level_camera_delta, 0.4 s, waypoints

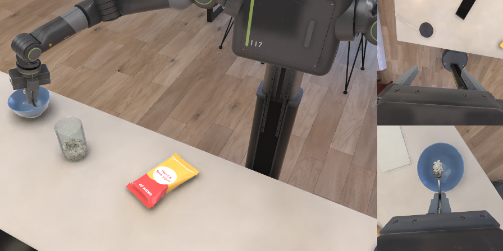R -500 856 986, -21 98 5, 85 15 50, 6. L 487 582 647, 0 100 0, -92 0 39, 110. Camera 965, 1 70 71, 100 -1 0

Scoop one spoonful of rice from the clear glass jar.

R500497509466499498498 L500500500
